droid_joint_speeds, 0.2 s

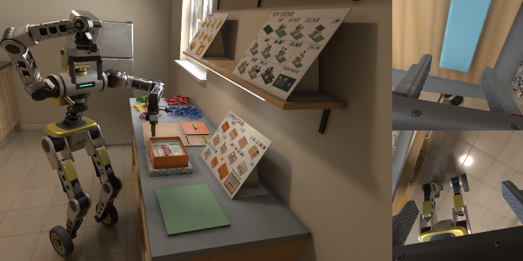R joints 152 27 -129 75 141 -103 35, 422 -198 452, 0 0 -100, 0 -100 0, 110. L joints 63 60 -71 118 -104 92 102, 378 246 72, 0 0 -100, 72 -69 0, 66. Torso joints 390. Base. Camera 1403 -863 697, -51 78 -37, 82 57 7

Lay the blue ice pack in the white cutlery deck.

[0.00, 0.00, 0.00, 0.00, 0.00, 0.00, 0.00, 0.00, -0.25, -0.03, -0.13, -0.12, -0.27, -0.27, -0.06, 0.40, 0.000, 0.000, 0.000, 0.00]
